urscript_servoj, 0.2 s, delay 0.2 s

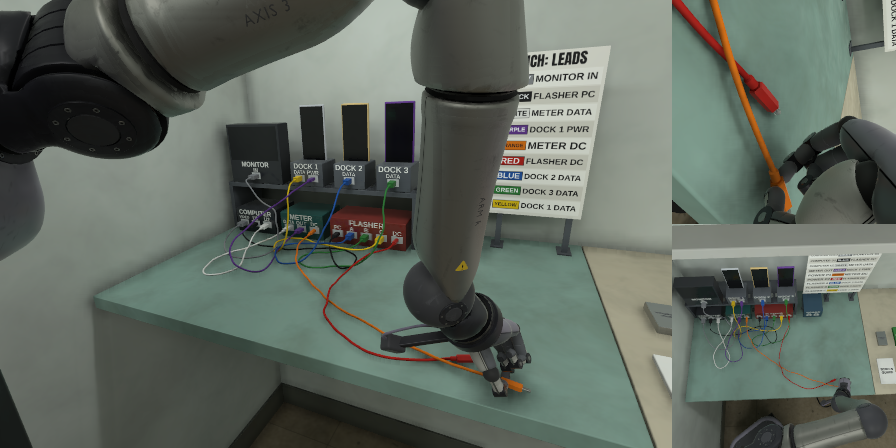R joints 44 121 55 115 -20 41 -57, 53 -558 5, -30 -31 -90, 73 -69 -1, 1, tips 15 28 90, 16 47 91, 5 37 57, -8 34 51. Torso joints 809. Base. Camera -288 -298 362, 94 -14 -33, -16 -99 -5
servoj([0.7715, 2.1065, 0.9565, 2.0067, -0.3493, 0.7098, -1.0012])
rq_move(252)
set_thumb([0.015, 0.028, 0.090])
set_index([0.016, 0.047, 0.091])
set_middle([0.005, 0.037, 0.057])
set_ring([-0.008, 0.034, 0.051])
set_torso([0.809])
set_base([0.000, 0.000, 0.0000])

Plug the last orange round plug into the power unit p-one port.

servoj([0.7293, 2.1760, 1.0202, 2.0570, -0.3250, 0.6794, -1.0397])
rq_move(255)
set_thumb([0.015, 0.030, 0.089])
set_index([0.016, 0.044, 0.090])
set_middle([0.005, 0.037, 0.055])
set_ring([-0.008, 0.035, 0.049])
set_base([0.000, 0.000, 0.0001])
